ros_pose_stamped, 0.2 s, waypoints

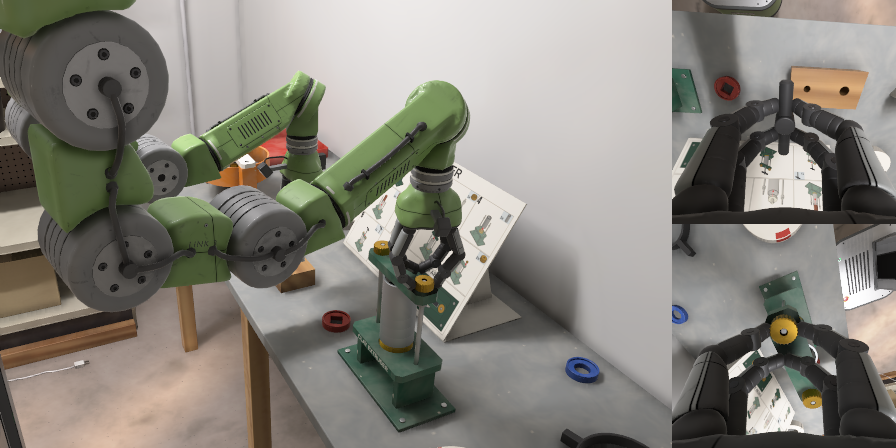R 530 -107 244, 0 0 -100, -94 34 0, 24, tips 18 -19 146, 18 20 146, -18 6 142, -18 -6 142. L 500 263 171, -1 -1 -100, -1 100 -1, 8, tips 19 13 146, 18 -11 146, -18 -11 146, -18 12 146. Base. Camera 23 -776 756, 42 78 -46, 89 -46 2
right_pose: {position: {x: 0.5305, y: -0.1069, z: 0.2437}, orientation: {x: -0.573, y: 0.820, z: 0.002, w: 0.001}}
right_gripper: {position: 0.0235}
right_thumb: {thumb_x: 0.0179, thumb_y: -0.0194, thumb_z: 0.1464}
right_index: {index_x: 0.0184, index_y: 0.0201, index_z: 0.1465}
right_middle: {middle_x: -0.0184, middle_y: 0.0056, middle_z: 0.1416}
right_ring: {ring_x: -0.0184, ring_y: -0.0058, ring_z: 0.1416}
left_pose: {position: {x: 0.5005, y: 0.2631, z: 0.1714}, orientation: {x: 0.007, y: -1.000, z: 0.005, w: 0.003}}
left_gripper: {position: 0.0076}
left_thumb: {thumb_x: 0.0187, thumb_y: 0.0130, thumb_z: 0.1457}
left_index: {index_x: 0.0184, index_y: -0.0106, index_z: 0.1461}
left_middle: {middle_x: -0.0184, middle_y: -0.0109, middle_z: 0.1461}
left_ring: {ring_x: -0.0184, ring_y: 0.0125, ring_z: 0.1459}
base: {forward: 0.0000, left: 0.0000, turn_left: 0.000}

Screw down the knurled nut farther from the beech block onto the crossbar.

right_pose: {position: {x: 0.5369, y: -0.1113, z: 0.2449}, orientation: {x: -0.366, y: 0.931, z: 0.001, w: 0.001}}
right_gripper: {position: 0.0088}
right_thumb: {thumb_x: 0.0182, thumb_y: -0.0014, thumb_z: 0.1393}
right_index: {index_x: 0.0184, index_y: -0.0060, index_z: 0.1354}
right_middle: {middle_x: -0.0184, middle_y: -0.0034, middle_z: 0.1376}
right_ring: {ring_x: -0.0184, ring_y: 0.0040, ring_z: 0.1369}
left_pose: {position: {x: 0.5000, y: 0.2630, z: 0.1718}, orientation: {x: 0.007, y: -1.000, z: 0.005, w: 0.003}}
left_gripper: {position: 0.0000}
left_thumb: {thumb_x: 0.0187, thumb_y: -0.0030, thumb_z: 0.1382}
left_index: {index_x: 0.0184, index_y: 0.0115, index_z: 0.1351}
left_middle: {middle_x: -0.0184, middle_y: 0.0125, middle_z: 0.1339}
left_ring: {ring_x: -0.0184, ring_y: -0.0105, ring_z: 0.1348}
base: {forward: -0.0001, left: 0.0000, turn_left: 0.000}
